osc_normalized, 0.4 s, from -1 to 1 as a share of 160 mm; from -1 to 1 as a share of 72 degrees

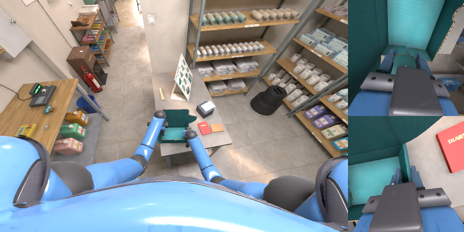R 521 -87 39, 54 3 -84, 7 -100 0, 28. L 499 117 82, 1 0 -100, -100 -3 -1, 59. Base. Camera 95 2 930, 54 3 -84, 6 -100 0

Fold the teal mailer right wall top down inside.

[0.001, -0.068, -0.012, -0.002, -0.004, -0.001, 0.75, 0.000, 0.000, 0.000, 0.000, 0.000, 0.000, -0.26, 0.000, 0.000, 0.000]
